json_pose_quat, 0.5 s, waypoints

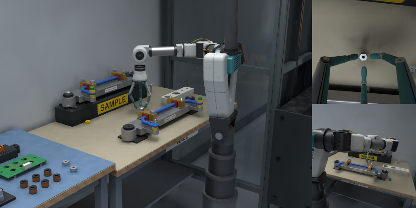R 570 -320 868, 0 0 -100, -59 -81 0, 36, tips 0 -24 200, 21 12 200, -21 13 199. Base. Camera -466 1726 1648, 40 -86 -32, -91 -42 0
{"arm": {"position": [0.570, -0.320, 0.868], "rotation": [0.002, -0.951, 0.309, 0.001], "gripper": 0.036, "thumb": [0.000, -0.024, 0.200], "index": [0.021, 0.012, 0.200], "middle": [-0.021, 0.013, 0.199]}, "base": [0.000, 0.000, 0.000]}

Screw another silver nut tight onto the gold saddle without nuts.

{"arm": {"position": [0.568, -0.320, 0.836], "rotation": [0.000, -0.953, 0.302, 0.000], "index": [0.021, 0.013, 0.200], "middle": [-0.021, 0.012, 0.200]}}
